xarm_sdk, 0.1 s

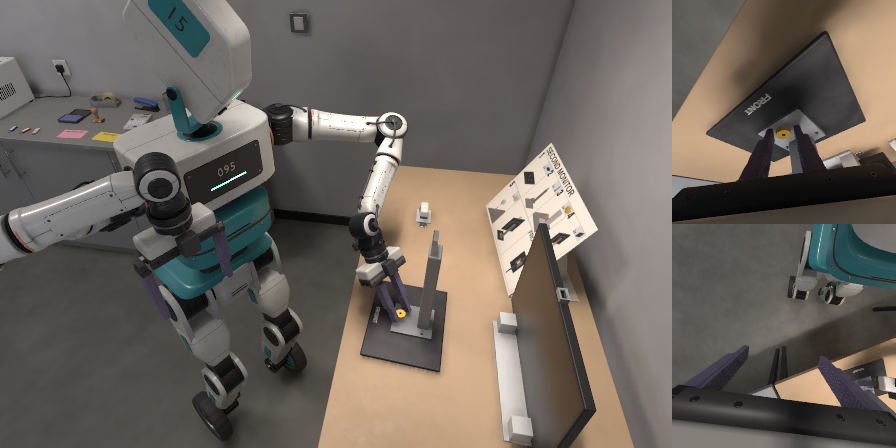R 329 -219 341, 0 0 -100, 0 100 0, 128. L 524 203 40, 54 -3 -84, 7 100 0, 37. Base. Camera 911 -429 965, -53 55 -65, 73 68 -2
right.set_servo_cartesian([329.4, -219.5, 341.3, 180.0, 0.0, 180.0])
right.set_gripper_position(850)
left.set_servo_cartesian([523.7, 202.7, 39.7, 179.7, 32.6, 175.9])
left.set_gripper_position(243)
base.move(0.0, 0.0, 0.0)

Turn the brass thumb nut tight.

right.set_servo_cartesian([329.7, -219.7, 341.1, 180.0, 0.0, 180.0])
left.set_servo_cartesian([525.5, 202.7, 40.1, 179.8, 32.9, 200.8])
base.move(0.2, -0.1, 0.0)
